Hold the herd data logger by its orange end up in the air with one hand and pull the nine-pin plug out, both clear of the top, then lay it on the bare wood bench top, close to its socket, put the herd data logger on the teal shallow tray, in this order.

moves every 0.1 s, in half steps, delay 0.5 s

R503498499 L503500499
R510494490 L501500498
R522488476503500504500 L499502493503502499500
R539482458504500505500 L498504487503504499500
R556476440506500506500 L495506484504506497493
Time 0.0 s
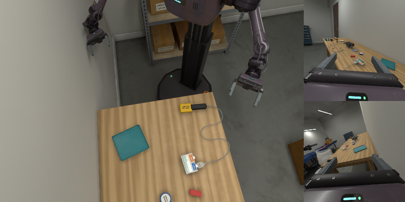C566 R406756446534507406409527469110e439684527 L593737348454507412411497546110e612696476

R566470427508500507500 L493508480504506497500
R568468423508500507500 L490510476506506497486
R568470423506500506500 L486510472507508495500
R568470423506500506500 L483510468507510495483
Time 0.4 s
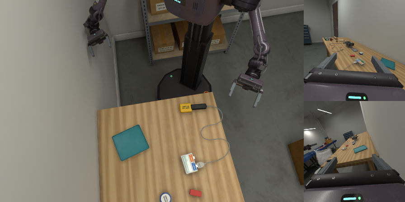C566 R411754440534509406409526469110e439681529 L592737346453508412412497547110e613697475

R568470423508500507500e490494492 L484512466509512496500
R568468423508500507497e493502492 L485512464510512494494
R568468423507500508500 L486512463508512493500
R569468424507500508493 L485512464508512493494
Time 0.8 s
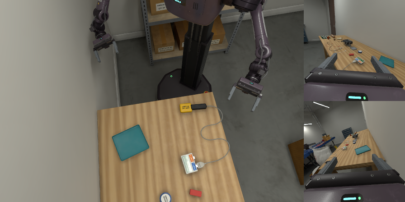C566 R425748423534515407407524471110e437675530 L589739341448513415414498552096e618699470

R569468424508500507500 L484512466508510493500
R567470425508500507495 L484512466508510493494
R567470425508500507500 L484512466507512492500
R567468425508500507496 L482510467507512492493e518512443
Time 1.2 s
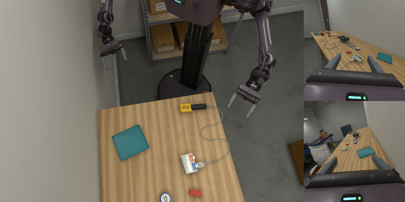C566 R440741406533522408406520472107e435675528 L585742333442521422420497559084e625703459

R567468425508500507500 L484512466508510493500
R568470426508500507500 L484510466508510493494
R568470426508500507500 L483510468507512492500
R567468425508500507500 L483512468507512492495
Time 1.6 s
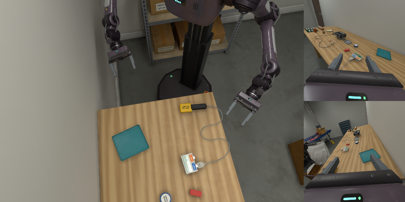C566 R454734389531529410405517473098e436685522 L581745325436529428425498566072e631705447

R567468425508498507500 L484512466507512492500
R567468425506500506500e525548397 L483510468507512492500
R566468427506500506500e529540393 L483510468506512489500
R565468428508500507500e528528387 L483510468506510489500
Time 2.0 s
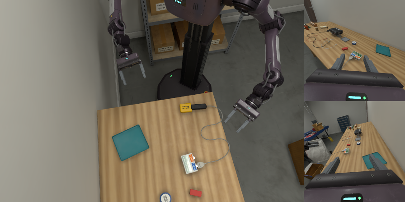C566 R469728371529536411404514474094e438700508 L577747317432536436431498572059e634707435

R565468428508500507500e530516384 L483510468507510492500
R566468427508500507500e536504385 L482510470507512492500
R566468427506500506500e540494387 L482508470505512491500
R565468428506500506500e542486391 L485508469503512490500
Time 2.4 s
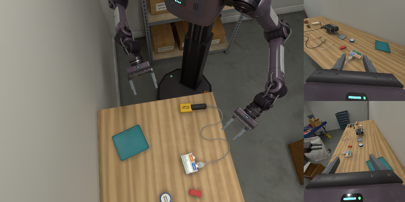C566 R482722356528541413404511475094e441708491 L574750310430543443437498577054e636706424

R565468428508500507500e548478392 L484508471505510491500
R565466428508500507500e553468397 L485506473505510491500
R565466428506500506500e554458402 L488508477505510491500
R565468428505500507500e557450408 L489506478502508492500
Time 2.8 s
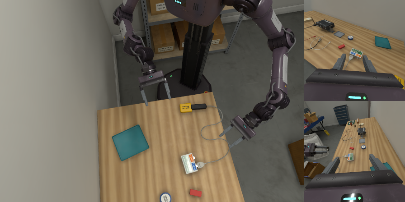C566 R496715338526548416403508475094e448712466 L570753302428550452443499582054e637704410

R561468431505500507500e561444415 L489504483501506494500
R557470438506500506500 L490502485503506495500
R547474448505500503500 L492502489502504496500
R535480462504500502500 L495500493500504496500
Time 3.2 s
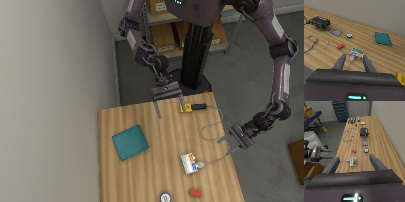C566 R513708319523554419403504475094e461705437 L566756294428557460451499587054e634701394

R518488480502500501500 L496498500
L497496501
hold
R497496505
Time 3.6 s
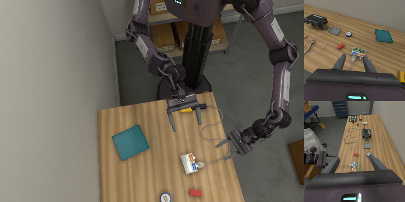C566 R526702304520559422403500475094e473693421 L564757289429560464455499589054e630699386

hold
R501498503
L500496504
R500496504 L499496506
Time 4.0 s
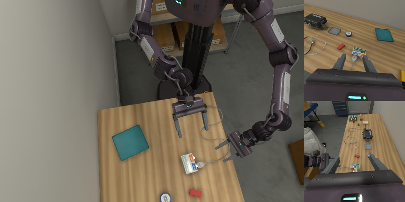C566 R528701301520560423403500475094e476689418 L564758289429562465456500590054e630698385

L499496506
R499496506 L499496506
hold
hold
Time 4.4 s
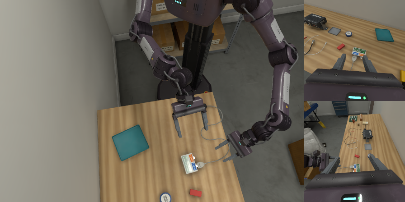C566 R528701300520560423403500475094e476689418 L564757289429561465456500590054e630699385

hold
R500500504
R500502504
R498504504e506504497 Le496510495
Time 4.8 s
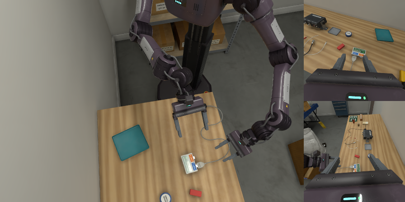C566 R528700301520560423403500475094e476689418 L564757289429561465456500590054e630699385

R498508504e507508495
R500510504e505510496 Le498512495
R500510504e505510496 Le499510493
R500514504e505512496 L500496504e501512494
R500518504e503514495 Le501514494
R498520504e503516495 Le501516494
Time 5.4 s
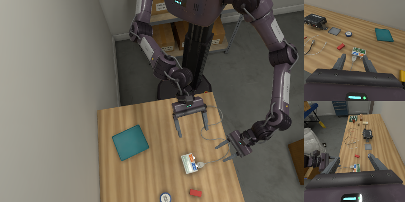C566 R528702301520560423403500475094e476691418 L564757289429562465456500590054e630700385

R497522505e505520496 Le501518494
R498524504e505522496 Le502518492
R500526504e505524496 Le502520492
R500526504e505526496 Le502522492
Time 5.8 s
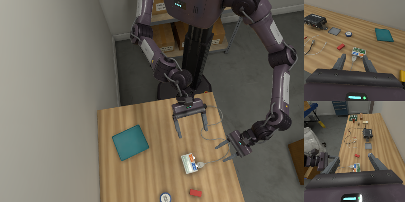C566 R529705301520560423403500475094e476694418 L564757289429561465456500590054e631702385

R500530504e503528495 Le502524492
R498532504e503530495 Le502526492
R498534504e505532496 Le503526490
R500536504e505532496 Le503526490
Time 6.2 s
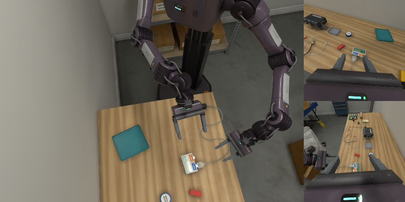C566 R528710301520560423403500475094e476699418 L564757289429562465456500590054e632706385

R500538504e502534496 L498496504e503526490
R498538504e502534496 Le503528490
R498538504e504536497 Le501528489
R500540504e504536497 Le501526489
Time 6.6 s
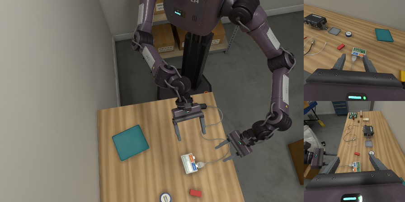C566 R528718301520560423403500475094e476709418 L564757289429562465456500590054e634713385

R500542504e504536497 Le502526488
R500542504e502536496 Le502526488
R500542504e502538496 L500496504e502526488
R498544504e504538497 Le501528487
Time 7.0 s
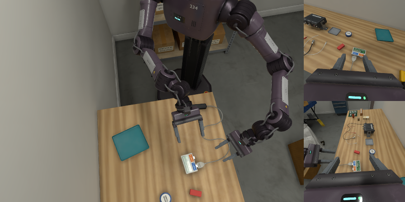C566 R528727301520560423403500475094e476717418 L564757289429562465456500590054e636719384

R498540504e504536497 Le501526487
R500538504e504536497 Le501524487
R500536504e505536496 Le501524487
R500538504e505536496 Le501524487
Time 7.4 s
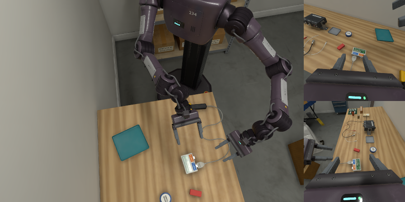C566 R529736301520560423403500475094e476724419 L564757289429562465456500590054e637724383

R500538504e505536496 Le501522487
R498536504e505534496 Le501522487
R498536504e503534495 Le499522486
R500538504e505536496 Le499522486
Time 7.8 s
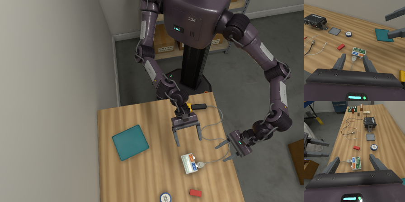C566 R528747301520560423403500475094e476736419 L564757289429562465456500590054e637731381

R500538504e505536496 Le501520487
R501538503e505536496 Le501518487
R499538502e504536497 Le501518487
R498536504e504534497 L500500504e501516487
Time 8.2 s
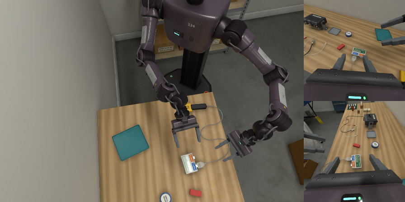C566 R528755301520560423403500475094e476745419 L564757289429562465456500590054e638737379

R500536504e502534496 Le500516488
R500536504e502534496 Le501516487
R498534504e505536496 Le499516486
R498532504e505536496 Le498516487
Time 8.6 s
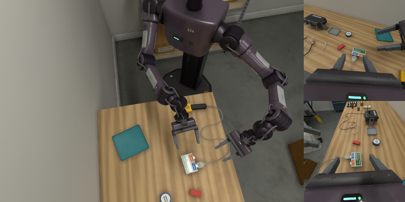C566 R529763301520560423403500475094e476751419 L564757289429561465456500590054e638741377

R501532503e505534496 Le500514488
R501528503e505532496 Le500512488
R498526504e505528496 Le499512490
R498524504e504524497 Le496510491
